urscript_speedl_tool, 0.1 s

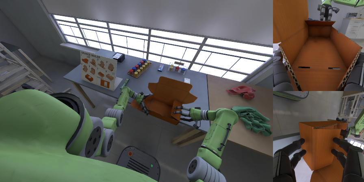R 317 637 285, -58 72 38, -70 -68 22, 76, tips 18 -45 147, 18 47 146, -18 45 147, -18 -45 147. L 135 692 394, 89 23 -39, -40 0 -92, 126, tips 19 93 133, 18 -94 135, -18 -87 138, -18 94 134. Base. Camera 1502, 0 79 62, 100 0 0

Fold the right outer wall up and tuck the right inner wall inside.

speedl(in_tool([0.000, 0.000, 0.000, 0.00, 0.00, 0.00]), a=5) # right
rq_move(132) # right
set_thumb([0.000, 0.000, 0.000]) # right
set_index([0.000, 0.000, 0.000]) # right
set_middle([0.000, 0.000, 0.000]) # right
set_ring([0.000, 0.000, 0.000]) # right
speedl(in_tool([0.000, 0.000, 0.000, 0.00, 0.00, 0.00]), a=5) # left
rq_move(0) # left
set_thumb([0.000, 0.000, 0.000]) # left
set_index([0.000, 0.000, 0.000]) # left
set_middle([0.000, 0.000, 0.000]) # left
set_ring([0.000, 0.000, 0.000]) # left
set_base([0.000, 0.000, 0.00])
